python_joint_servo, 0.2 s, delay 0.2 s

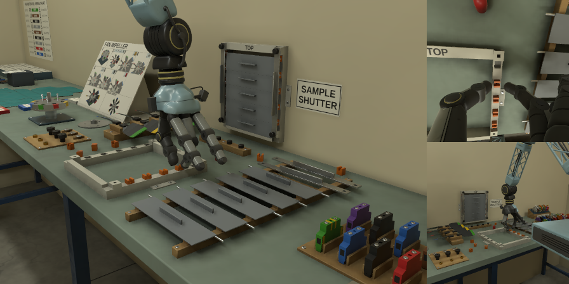R joints -18 31 -8 122 -5 27 96, 597 82 899, 3 -11 -99, 18 -98 11, 24, tips 0 -25 175, 30 122 159, 0 23 178, -30 122 159. Torso joints 522. Camera 214 -790 1225, 46 84 -29, 88 -48 0
arm.servo_j([-0.317, 0.548, -0.131, 2.132, -0.091, 0.464, 1.671])
arm.gripper.move(0.024)
arm.move_thumb(0.000, -0.025, 0.175)
arm.move_index(0.030, 0.122, 0.159)
arm.move_middle(0.000, 0.023, 0.178)
arm.move_ring(-0.030, 0.122, 0.159)
torso.move(0.522)

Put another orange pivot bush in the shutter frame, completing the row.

arm.servo_j([-0.237, 0.485, -0.106, 2.064, -0.109, 0.524, 1.631])
arm.gripper.move(0.029)
arm.move_thumb(0.000, -0.027, 0.175)
arm.move_index(0.030, 0.125, 0.157)
arm.move_middle(0.000, 0.026, 0.178)
arm.move_ring(-0.030, 0.125, 0.157)
